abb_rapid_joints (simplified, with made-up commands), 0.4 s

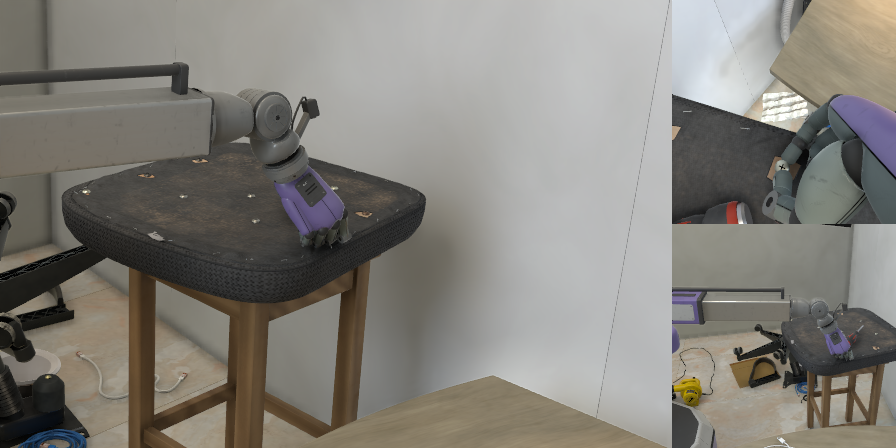R joints -55 88 288 -8 -59 90, 552 736 207, -20 60 -77, 87 -25 -42, 0, tips 18 36 103, 19 58 104, 7 34 77, -8 30 70, -17 31 63. Torso joints 431. Camera 964 -712 783, -24 90 -35, 96 28 7
MoveAbsJ [-55.2,87.9,287.9,-7.7,-59.2,90.4], v10, fine, tool0;
g_MoveTo 0.0;
Set_thumb [17.6,36.1,103.4];
Set_index [18.8,58.4,104.0];
Set_middle [6.5,33.7,77.4];
Set_ring [-8.2,29.9,69.9];
Set_little [-17.4,30.9,62.6];
Set_torso [431.0];

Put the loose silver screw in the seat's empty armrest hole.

MoveAbsJ [-58.0,88.0,293.8,-18.0,-64.0,113.5], v150, fine, tool0;
g_MoveTo 0.3;
Set_thumb [17.6,39.1,101.4];
Set_index [19.8,54.4,102.0];
Set_middle [6.6,33.0,73.3];
Set_ring [-7.8,29.0,64.6];
Set_little [-16.3,31.0,60.3];
